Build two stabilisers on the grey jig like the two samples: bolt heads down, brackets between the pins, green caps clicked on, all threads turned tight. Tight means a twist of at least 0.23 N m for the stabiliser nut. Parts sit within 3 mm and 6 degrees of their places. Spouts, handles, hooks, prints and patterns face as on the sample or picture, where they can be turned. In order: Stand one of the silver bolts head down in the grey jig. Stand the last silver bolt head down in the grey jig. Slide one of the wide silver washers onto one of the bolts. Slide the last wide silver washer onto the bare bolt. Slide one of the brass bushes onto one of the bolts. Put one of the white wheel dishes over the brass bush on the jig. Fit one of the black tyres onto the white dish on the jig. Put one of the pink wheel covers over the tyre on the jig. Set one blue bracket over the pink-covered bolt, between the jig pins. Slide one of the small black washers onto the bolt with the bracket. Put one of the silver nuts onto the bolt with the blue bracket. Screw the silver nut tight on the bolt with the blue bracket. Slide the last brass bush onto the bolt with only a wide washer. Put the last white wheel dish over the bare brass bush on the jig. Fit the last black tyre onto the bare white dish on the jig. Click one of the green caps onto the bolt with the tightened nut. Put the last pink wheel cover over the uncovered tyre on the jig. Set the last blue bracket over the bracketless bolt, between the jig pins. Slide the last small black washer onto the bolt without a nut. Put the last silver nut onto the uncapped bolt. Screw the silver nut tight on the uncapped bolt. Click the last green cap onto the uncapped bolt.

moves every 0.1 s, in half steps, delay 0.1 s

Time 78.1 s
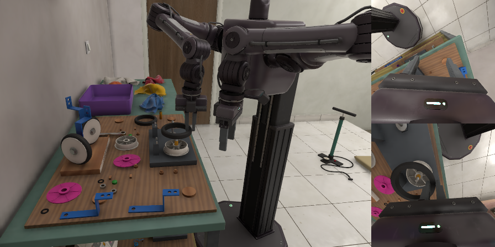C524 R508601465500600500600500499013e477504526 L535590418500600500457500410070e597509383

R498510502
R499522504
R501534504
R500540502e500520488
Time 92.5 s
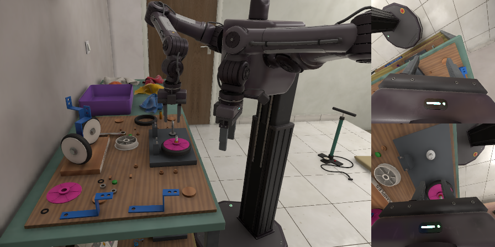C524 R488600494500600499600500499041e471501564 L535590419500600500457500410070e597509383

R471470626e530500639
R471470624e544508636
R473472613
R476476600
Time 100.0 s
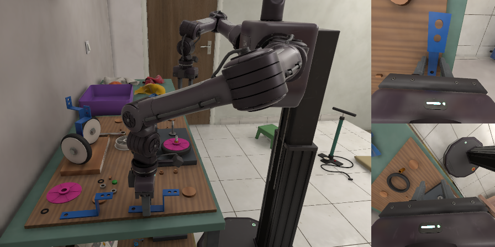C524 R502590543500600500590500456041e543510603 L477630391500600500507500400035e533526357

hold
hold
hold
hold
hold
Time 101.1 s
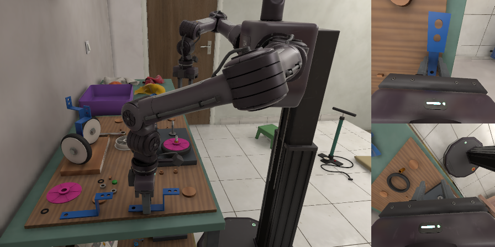C524 R502590543500600500590500456041e543510603 L477629392500600500505500400024e533525357

L508464531500548500500
L510464543500566500500e485480509
L511466549500576500500e478478514
L512470551500582500500e478480514
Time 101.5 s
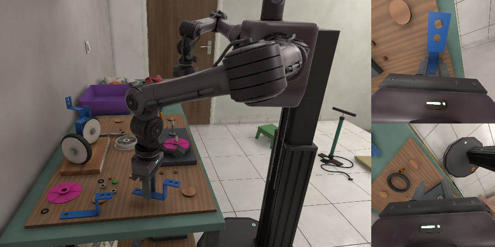C524 R503590543500600500590500456041e543509603 L479620401500600501457500410024e531521358

L512474553500584500500e478484514
L512474553500586500500e472482522
L512474553500586500500e472480522
L514476554500584500500e472482524
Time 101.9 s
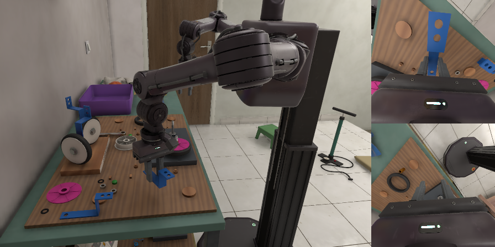C524 R502590543500600500590500456041e543509603 L481615412500600500411500455024e526517361

L512478555500584500500e470480526
L512478553500584500500e470482526
L512478553500584500500e471480528
L514478552500586500500e470476534
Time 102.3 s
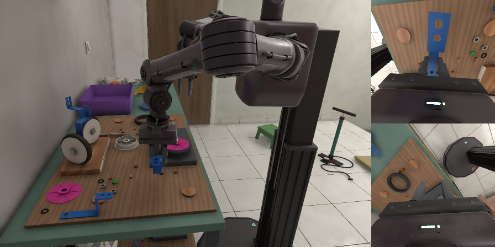C524 R502590543500600500590500456041e543509603 L484610424500600500402500518024e520513367

L514478550500586500500
L512476553500586500500
L512478553500584500500
L512478551500580500500e475476537
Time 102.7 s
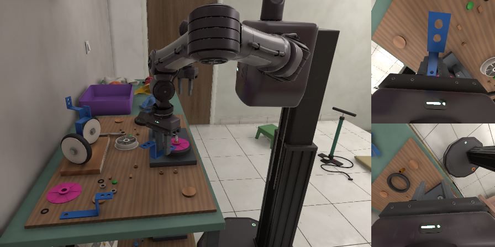C524 R502590543500600500590500456041e543509603 L486606436501600500434501575024e514508375

L511480545502572500500e480476534
L509484537502562500500e485478529
L507488527500548502500e488486525
L508490519500534502500
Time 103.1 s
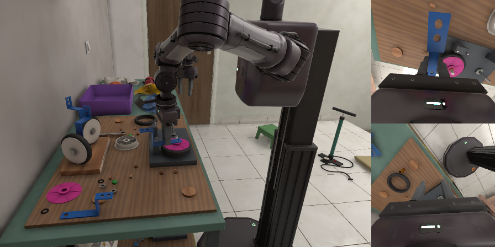C524 R502590544500600500590500456041e543509603 L488603445500600500476500597024e511503381

L504492509500520500500
L503496504500508500500
hold
hold
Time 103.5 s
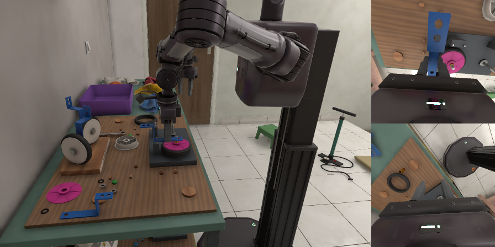C524 R502590543500600500590500456041e543509603 L488602446500600500485500599024e510503383

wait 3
L502498498
hold
hold
L502498502
L500498510
L497498529
L495498550
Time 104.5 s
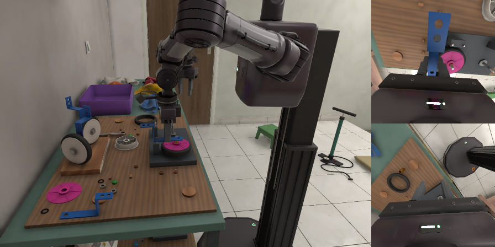C524 R502590543500600500590500456041e543509603 L488602448500600500485500599024e509503385

L493500562500502500500
L492502565
L493512550
L497522529502500502500
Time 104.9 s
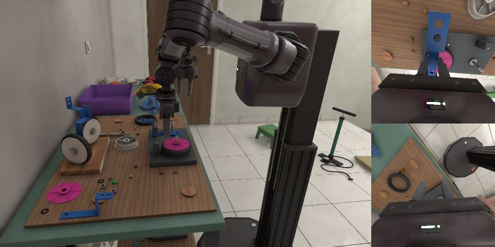C524 R502590544500600500590500456041e543509603 L486603462501600499486501599024e502504397

L500524510
L502520500
L502512498
L504506497e498500509
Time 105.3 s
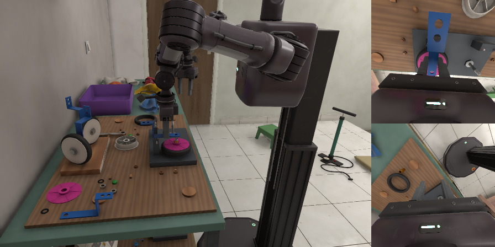C524 R502590543500600500590500456041e543509603 L485608464500600500486500599024e501507399

hold
hold
L502498498
hold
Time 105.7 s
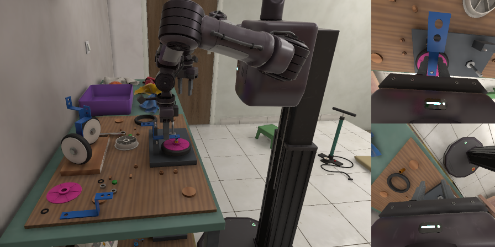C524 R502590544500600500590500456041e543509603 L485609464500600500486500599024e501507399

hold
L502502498
L502506498
L502512500
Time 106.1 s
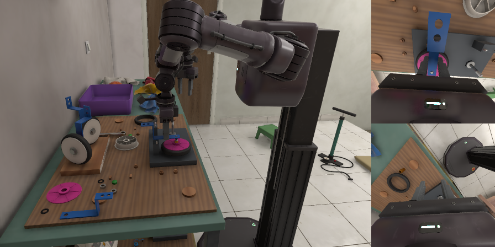C524 R502590544500600500590500456041e543509603 L485609464500600500486500599024e501507399

L502516500500502500510
L502514498
L502506500500502502500
L502502500
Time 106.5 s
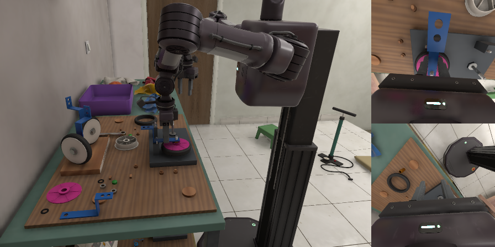C524 R502590544500600500590500456041e543509603 L485612464501600500487500599024e500509400

hold
hold
hold
L504498497
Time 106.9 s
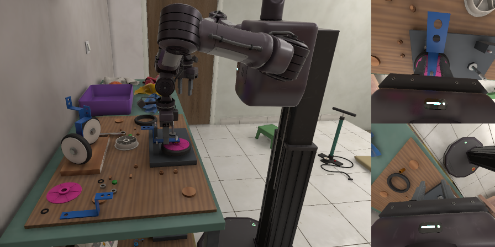C524 R502590544500600500590500456041e543509603 L485612464500600500487500599034e500509400

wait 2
L502494498
L502486498
L502464498
L497442494500502500495
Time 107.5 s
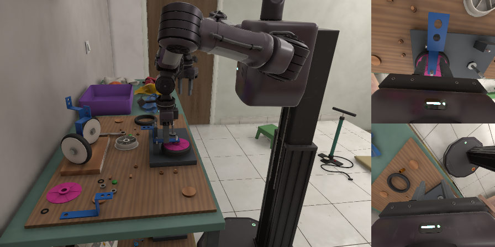C524 R502590544500600500590500456041e543509603 L485609464500600500487500599034e501507399

L483424483500508500500
L468420469500516500500e526452479
L446440453500524500500
L427468436500528500500
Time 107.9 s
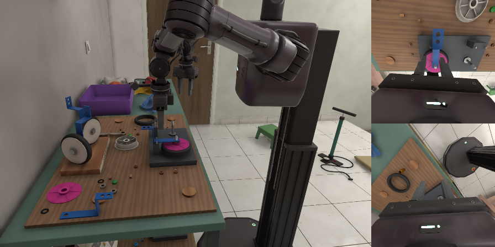C524 R503590544500600500590500456041e543509603 L478593458500600500499500600029e506498394

L413498425500530500500
L405518420500530500500
L403528419498524500500
L404532421498520502500
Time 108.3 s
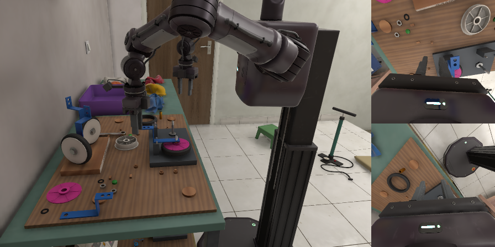C524 R502590543500600500590500456041e543509603 L457596441501600500519500598029e506500392

L408542424500516502500
L415554427500512502500e472554522
L432568442e470572522
L454578460e474578521
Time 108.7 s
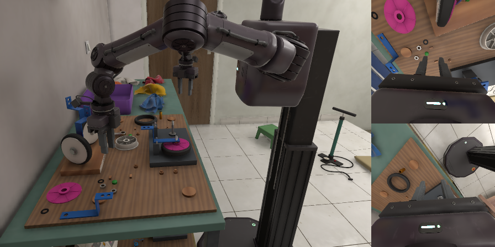C524 R502590543500600500590500456041e543509603 L438608426501600500528500596029e501510396

L476570478e481570518
L492552491
L502532498
L504514499
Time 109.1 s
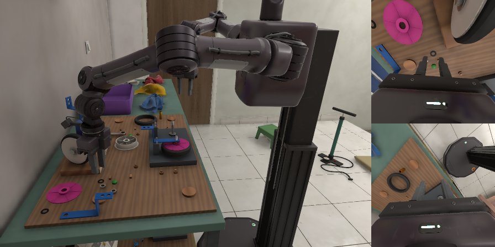C524 R502590543500600500590500456041e543509603 L434620423500600500528500596029e499520398

L502504502500500500500
hold
hold
L504500499
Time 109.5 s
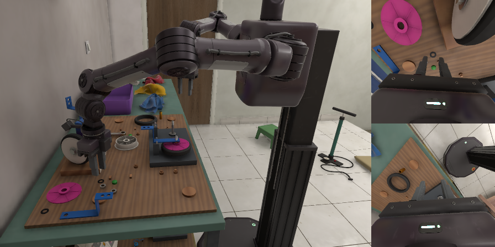C524 R502590543500600500590500456041e543509603 L434620423500600500528500596029e498521398

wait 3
L504498499
hold
hold
L504502497
L504508497
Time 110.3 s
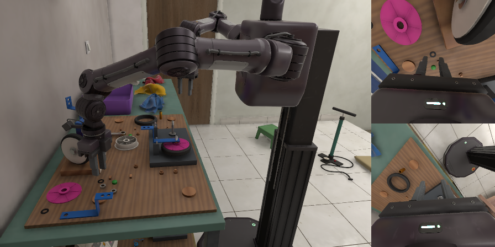C524 R502590543500600500590500456041e543509603 L434621423500600500528500596029e499521398

L502522498
L502532500
L504536499
L502532498
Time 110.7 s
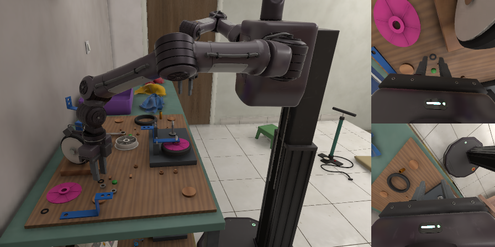C524 R502590543500600500590500456041e543509603 L434627423500600500528500596029e498525399

L502522498
L504510497
L504502499
hold
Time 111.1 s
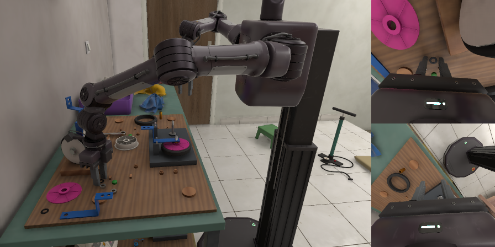C524 R503590544500600500590500456041e543509603 L434630423500600500528500596029e498527400

L504502499500502500487
hold
L504502499500500500500
hold
hold
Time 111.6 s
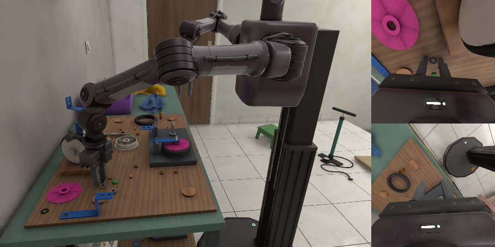C524 R502590543500600500590500456041e543509603 L434630423500600500529500596019e498527400

hold
hold
L504502497500500500495
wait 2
L504498497
L504490497
L504470499
L506446501
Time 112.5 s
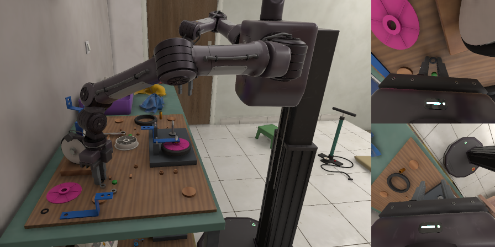C524 R502590543500600500590500456041e543509603 L434629423500600500529500596019e498525399

L515420505
L527404515
L548404530
L569416542
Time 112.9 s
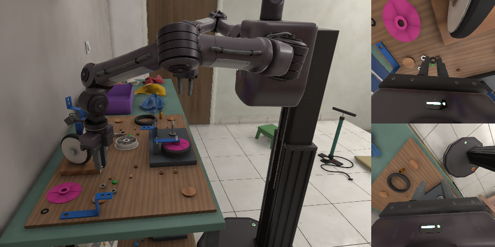C524 R502590543500600500590500456041e543509603 L438611426499600500529500596019e502513392

L585438553e522460476
L597458561e519466482
L602470566e515466493
L604476568e509472502
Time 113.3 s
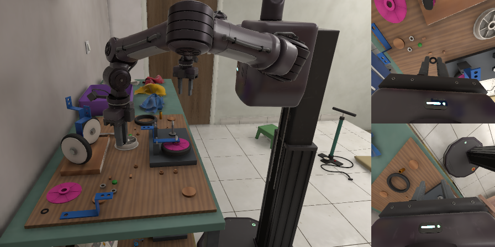C524 R503590543500600500590500456041e543509603 L457598438499600500529500596019e507505387

L604478568e504474509
L604480568e502468520
L602486566e497474527
L599494561
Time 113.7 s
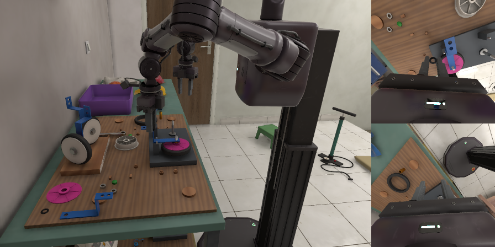C524 R502590543500600500590500456041e543509603 L477594451499600500529500596019e508499388

L583510553
L565528541
L541538525
L520536510
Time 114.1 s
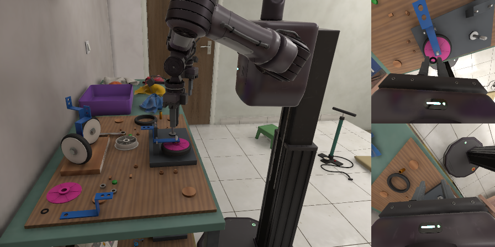C524 R503590544500600500590500456041e543509603 L496597464500600500529500596019e504501396

L509524502
L504512499
L502504498
hold
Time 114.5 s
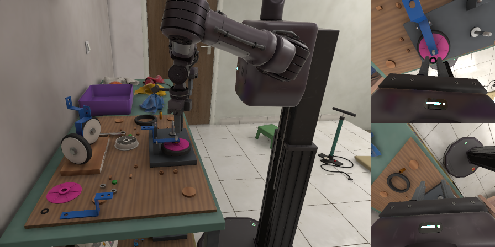C524 R502590543500600500590500456041e543509603 L497602465500600500529500596019e503503397

hold
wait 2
L500498498
hold
hold
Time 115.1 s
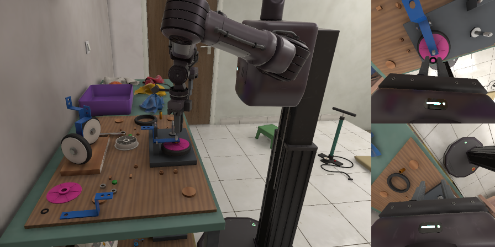C524 R502590544500600500590500456041e543509603 L497602465500600500529500596019e503503397

hold
L500502498
L496506501
L493514503
L491522504
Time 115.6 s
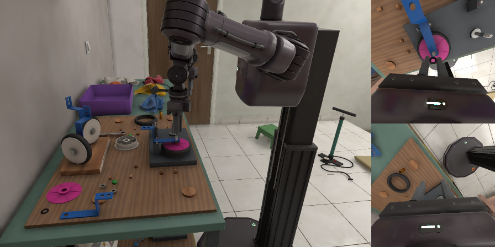C524 R502590544500600500590500456041e543509603 L496603465500600500529500596019e502504398

L494524501
L500520498
L502512498
L504506499
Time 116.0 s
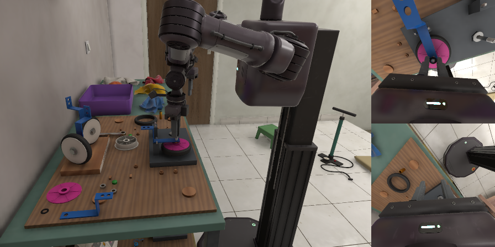C524 R502590544500600500590500456041e543509603 L494608465500600500529500596019e501507399

hold
hold
hold
L502502498
L502504498
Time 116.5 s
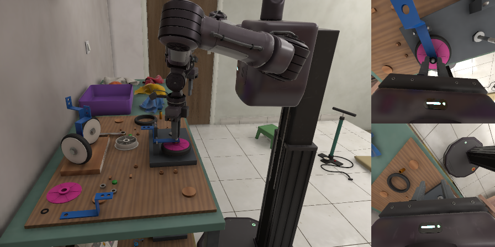C524 R502590544500600500590500456041e543509603 L495609466500600500529500596019e501507399

L502508498
L502512498500500500510
L502510498500500500507e498502509
L502506498
